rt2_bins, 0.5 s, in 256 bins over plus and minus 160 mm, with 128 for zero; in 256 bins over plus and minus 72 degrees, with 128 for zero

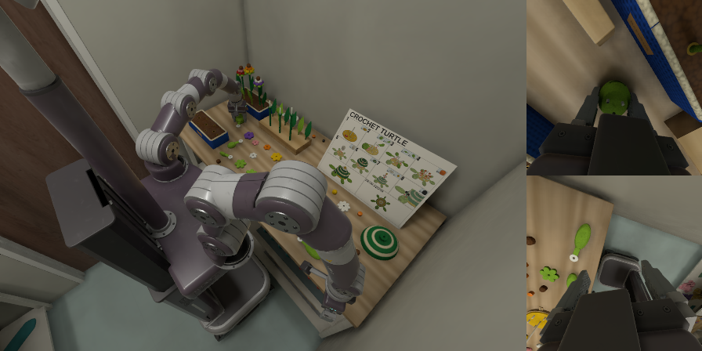R 200 -452 121, 0 -1 -100, -88 -47 0, 94. L 554 477 17, 11 9 -99, 67 -74 0, 51. Base. Camera -6 -453 876, 37 49 -79, 76 -64 -4

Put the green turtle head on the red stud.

0 128 128 128 128 128 128 0 110 89 152 129 130 113 145 128 128 128
